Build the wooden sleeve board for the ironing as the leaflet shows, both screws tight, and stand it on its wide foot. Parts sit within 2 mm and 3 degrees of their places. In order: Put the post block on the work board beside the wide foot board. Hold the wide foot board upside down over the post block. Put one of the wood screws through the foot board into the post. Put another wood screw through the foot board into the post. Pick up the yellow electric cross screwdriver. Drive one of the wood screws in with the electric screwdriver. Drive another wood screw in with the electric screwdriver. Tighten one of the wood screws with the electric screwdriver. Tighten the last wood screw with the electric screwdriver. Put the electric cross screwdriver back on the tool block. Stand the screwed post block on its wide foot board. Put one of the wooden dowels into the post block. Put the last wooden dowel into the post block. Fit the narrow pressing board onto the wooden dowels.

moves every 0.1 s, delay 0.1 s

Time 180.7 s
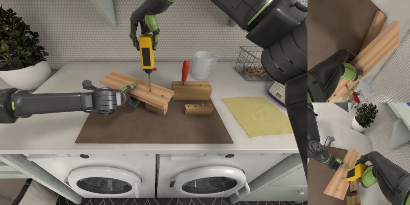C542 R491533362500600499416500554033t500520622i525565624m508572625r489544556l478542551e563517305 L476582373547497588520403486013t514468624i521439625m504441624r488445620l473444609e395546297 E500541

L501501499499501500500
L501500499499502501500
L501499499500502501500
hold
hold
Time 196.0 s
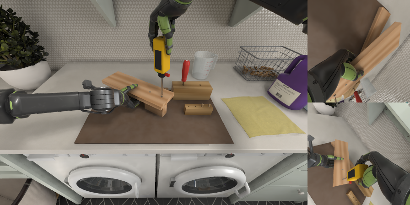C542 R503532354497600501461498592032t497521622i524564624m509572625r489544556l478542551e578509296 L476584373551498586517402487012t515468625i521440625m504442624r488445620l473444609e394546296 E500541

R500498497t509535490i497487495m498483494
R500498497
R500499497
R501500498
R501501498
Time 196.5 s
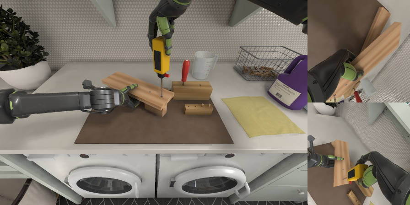C542 R502532353497600501461498592032t497520622i523564624m509571625r489544556l478542551e578509296 L477584373551498586517402487012t515468625i521440625m504442624r488445620l473444609e394546297 E500541

R502501498
hold
R501500499
hold
hold
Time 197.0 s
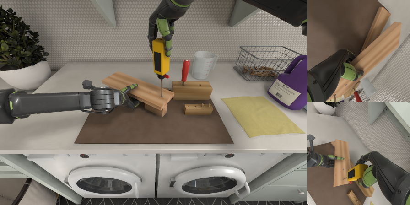C541 R502533353496600501461498592032t497520622i523564624m509571625r489544556l478542551e578510296 L476584373551498586517402487012t515468625i521440625m504442624r488445620l473444609e394546297 E500541

hold
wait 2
R502501498
R502502498
R502503499
R502505500
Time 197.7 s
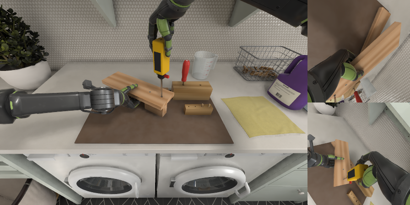C541 R502533353497600501461498592032t497520622i523564624m509571625r489544556l478542550e578510296 L477584373551498586517402487012t515468625i521440625m504442624r488445620l473444609e394546297 E500541

R502507501499500501500 L501498499
R503506501
R504509502499500501500t512536490m497485494
R505511502499501501500
R505512502498501501500t522539489i499490497m496483494
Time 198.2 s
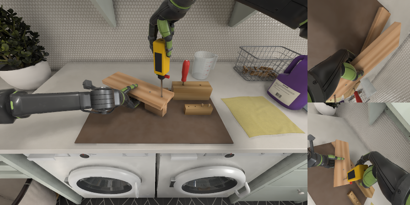C541 R503534354495600501460497591031t494520621i523562623m510570625r489544556l478542550e579511297 L477584374551498586517402487012t515468625i521439625m504442624r488445620l473444609e394546297 E500541

R504513502
R503514502
hold
R502515500
hold
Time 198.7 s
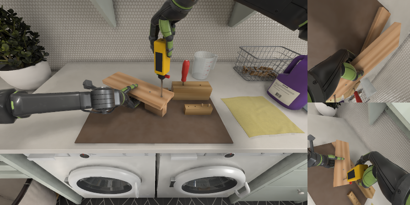C541 R503534355494600500459498591032t497519622i524562624m509570625r489544556l478542550e579512298 L477584374551498586517402487012t515468625i521439625m504442624r488445620l473444609e394546298 E500541

hold
R502515501
R502516501
R502516500
hold
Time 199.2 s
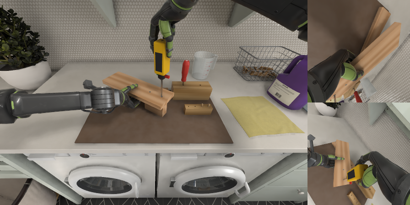C541 R503535355494600500459498591032t497519622i524562624m509570625r489544556l478542550e579512298 L477584374551498586517402487012t515468625i521439625m504442624r488445620l473444609e394546298 E500541

hold
R503517501
hold
R502517500
hold
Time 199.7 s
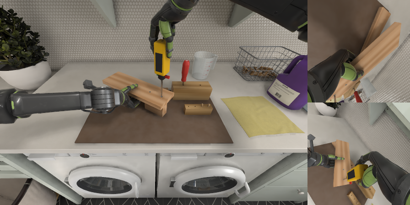C541 R503535355494600500459498591032t497519622i524562624m509570625r489544556l478542550e580512298 L477584374551498586517402487012t515468625i521439625m504442624r488445620l473444609e394546298 E500541

R502517501
hold
R502517501
hold
hold
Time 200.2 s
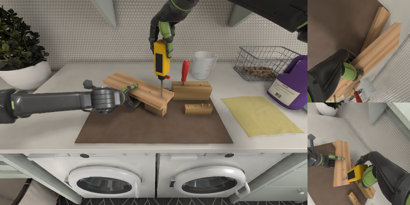C541 R503535355494600500458498591032t496519622i524562624m509570625r489544556l478542550e580512298 L477584374551498586517402487012t515468625i521439625m504442624r488445620l473444609e395546298 E500541

hold
hold
hold
hold
hold
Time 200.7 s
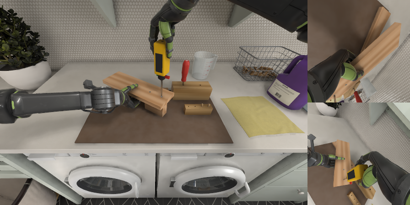C541 R503535355494600500458498591032t496519622i524562624m509570625r489544556l478542550e579512298 L477584374551498586517402487012t515468625i521439625m504442624r488445620l473444609e395546298 E500541

hold
R503516500
R503513500
R502509499
R502505499
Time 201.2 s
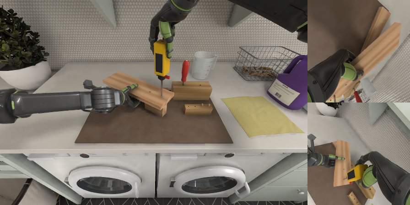C541 R503535355494600499458498591032t496519622i524562624m509570625r489544556l478542550e580512298 L477584374551498586517402487012t515468625i521439625m504442624r488445620l473444609e395546298 E500541

R502501498
R502499498
R502498497
Rt514538488i497486495e501498498
Rt509538488i497484494m498482493
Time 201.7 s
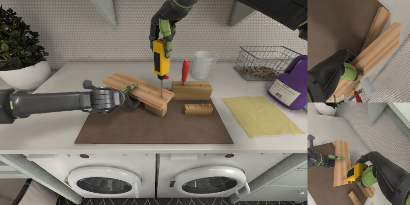C541 R504534354495600499460499592035t505519623i524567625m508571625r489543556l478542551e579511297 L477584373551498586517402487012t515468625i521440625m504442624r488445620l473444609e394546297 E500541

Rt506538487
hold
Rt506538488
R501497498
R501492498
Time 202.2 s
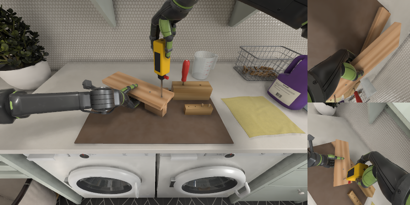C541 R504534354494600499460499592034t501520623i523566624m507572625r489543556l478542551e579511296 L476584373551498586517402487012t515468625i521440625m504442624r488445620l473444609e394546297 E500541

R502484498t508536489
R505478497500501500500
R515478497501503501500
R526482498501506501500
R540487500500509501500t508536489i499485495m499482493e520498489
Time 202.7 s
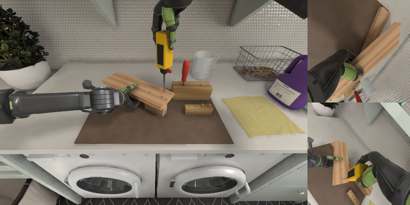C542 R507527354494600499462498593033t499520622i523566624m507572625r489543556l478542551e580508295 L477584373551498586517402487012t515468625i521440625m504442624r488445620l473444609e394546296 E500541

R548491501500511501500e526500486
R552496503500511501500e527505487
R551499507500511501500e524508490
R548505514500511500500e519510494
R543510521500510500500t508535490i498487496e513510498
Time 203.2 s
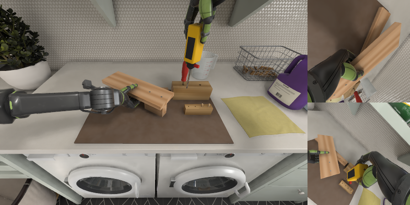C541 R531524356492600501481498598032t497521622i524565624m508572625r489544556l478542551e593510288 L476584373551498586517402487012t515468625i521440625m504442624r488445620l473444609e394546297 E500541

R539513526500510500500
R535512529500511499500
R527510533500513499500
R518506536501514500500
R510504537501515500500
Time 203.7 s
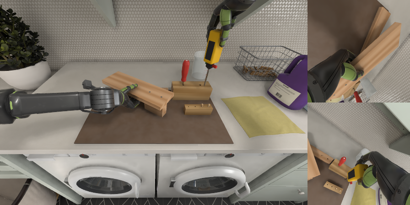C542 R551531372492600502502499600032t496521621i523564624m508571625r489544556l478542551e595515289 L476584373551498586517402487012t515468625i521440625m504442624r488445620l473444609e394546296 E500541

R505504534501515499500
R502506525501512499500
R501507515501508500500e483501509
R501507506e491501505
R500504500
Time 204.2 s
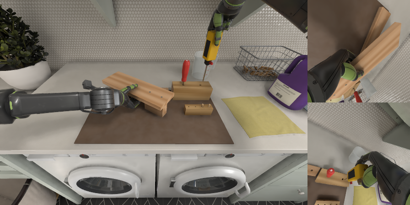C542 R556537389493600503526499597032t496521621i523564624m508571625r489544556l478542551e584516297 L476584373551498586517402488012t515468625i521440625m504442624r488445620l473444609e394546296 E500541

hold
hold
hold
hold
hold
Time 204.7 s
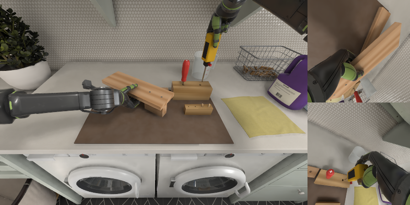C542 R555538389493600504526498597032t496521621i523564624m508571625r489544556l478542551e584516297 L476584373551498586517402487012t515468625i521440625m504442624r488445620l473444609e394546296 E500541

R499498497
R498498497
Lt497476491r500502499
hold
hold
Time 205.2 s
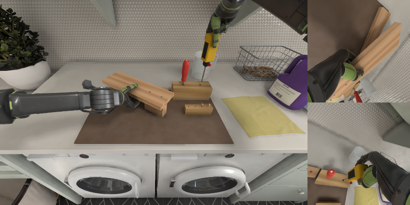C542 R555538389493600504526498597032t496521621i523564624m508571625r489544556l478542551e584516297 L476584373551498586517402487012t515468625i521440625m504442624r488445620l473444609e394546296 E500541

R500498497
R500500497501501500500
R500502496501502500500
R500504496500502501500
R499507496500502501500
